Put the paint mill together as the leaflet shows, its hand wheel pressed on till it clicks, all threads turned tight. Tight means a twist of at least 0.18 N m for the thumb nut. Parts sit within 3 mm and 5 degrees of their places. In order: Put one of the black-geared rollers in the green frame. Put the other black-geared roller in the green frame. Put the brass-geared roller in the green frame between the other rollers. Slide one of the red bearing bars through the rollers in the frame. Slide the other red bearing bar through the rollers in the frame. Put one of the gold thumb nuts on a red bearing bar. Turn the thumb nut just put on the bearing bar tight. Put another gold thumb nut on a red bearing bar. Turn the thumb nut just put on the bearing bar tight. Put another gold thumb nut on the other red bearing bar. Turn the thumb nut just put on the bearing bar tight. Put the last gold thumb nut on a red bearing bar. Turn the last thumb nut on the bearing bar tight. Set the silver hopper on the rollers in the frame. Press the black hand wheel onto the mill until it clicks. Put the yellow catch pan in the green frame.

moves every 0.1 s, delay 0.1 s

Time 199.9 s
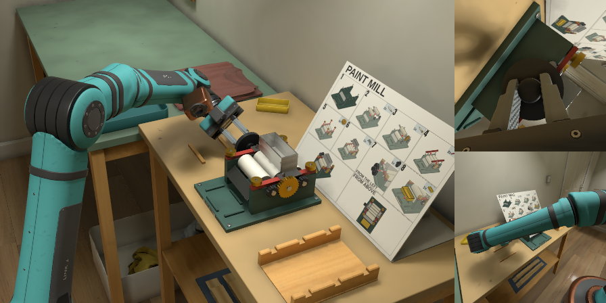C534 R512699549565537434569436533024

R506498485
hold
hold
hold
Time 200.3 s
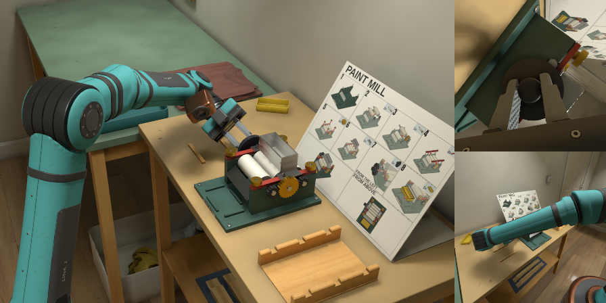C534 R513699546566537434569436533024

R499498499500500500500
R497498503
R497498504
hold
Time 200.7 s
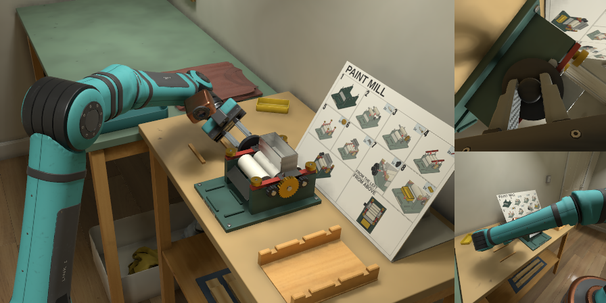C534 R513699546566537434569436533024

hold
hold
hold
R499498499
R499498498500500500517
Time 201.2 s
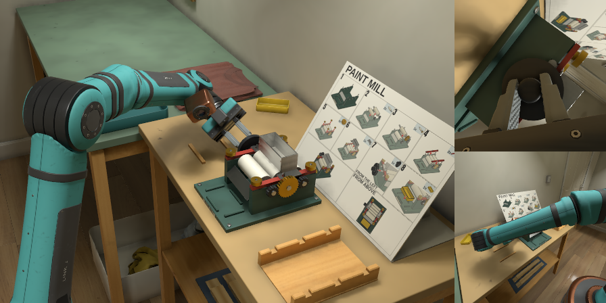C534 R513699547565537434569436533024

hold
R500499498
R500499498
R499499499
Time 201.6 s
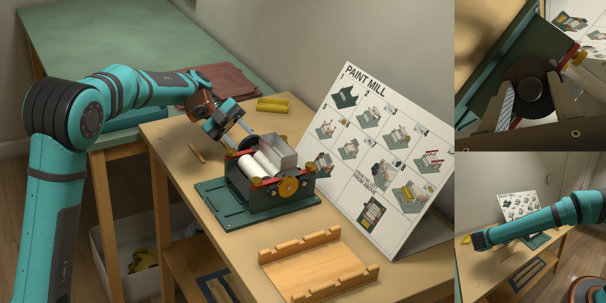C534 R513699547565537434569436533041

R494496506
R488493513500500500504
R482491522500498502500
R480490528498495506511
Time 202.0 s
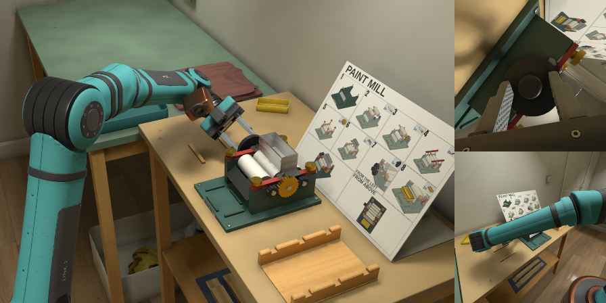C534 R512698549565537434569436533045

R485490538495485515500
R493492547492473525508
R504495553489462533500
R514497556487454537508
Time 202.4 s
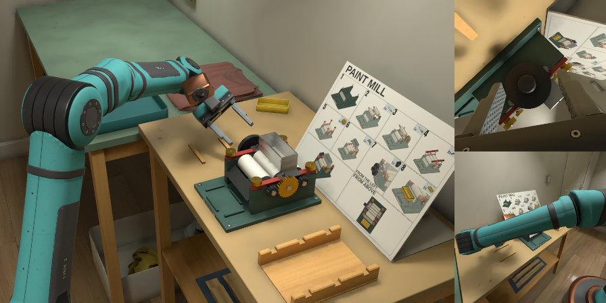C534 R508696563569547445572454552063

R521499557486448537500
R525500558486444535508
R527500558486441532500
R527499558487439528508
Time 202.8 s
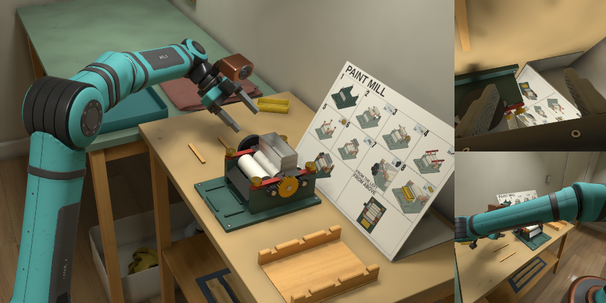C534 R514697580569568474544489589079

R526499557488439524500
R524498555491439520509
R523498552493440516500
R522497550496441513500
